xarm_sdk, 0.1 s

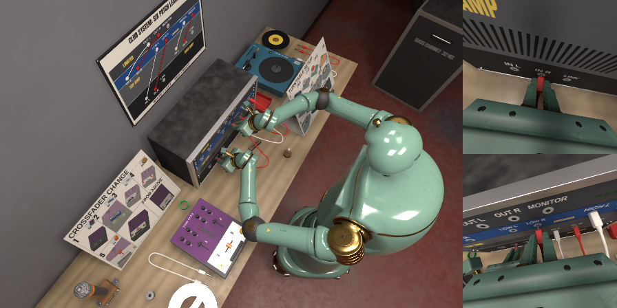R 623 -37 215, 68 0 -74, -1 -100 -1, 13. L 632 83 63, 68 0 -73, -1 -100 -1, 13. Base. Camera 265 568 1298, 25 -39 -89, -84 -54 0
right.set_servo_cartesian([623.1, -36.7, 214.6, -179.3, -42.5, -0.9])
right.set_gripper_position(99)
left.set_servo_cartesian([632.3, 83.5, 63.5, -179.0, -42.7, -1.5])
left.set_gripper_position(100)
base.move(0.0, 0.0, 0.0)

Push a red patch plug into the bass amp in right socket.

right.set_servo_cartesian([639.0, -37.3, 213.3, -179.3, -42.8, -0.9])
right.set_gripper_position(0)
left.set_servo_cartesian([647.8, 85.1, 62.0, -178.9, -43.9, -1.8])
left.set_gripper_position(0)
base.move(0.1, 0.0, 0.0)
